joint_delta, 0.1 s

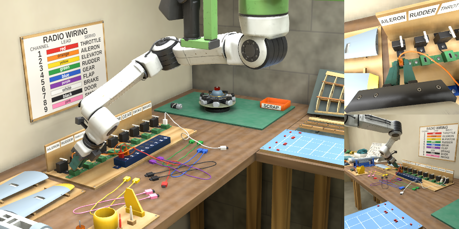R joints 8 84 -114 84 -139 62 95, 889 265 51, 64 4 -77, 6 -100 0, 16. Torso joints 507. Base. Camera -406 1360 756, 59 -74 -31, -79 -61 -3

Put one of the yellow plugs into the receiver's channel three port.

R510521504548507524516500 B500500500
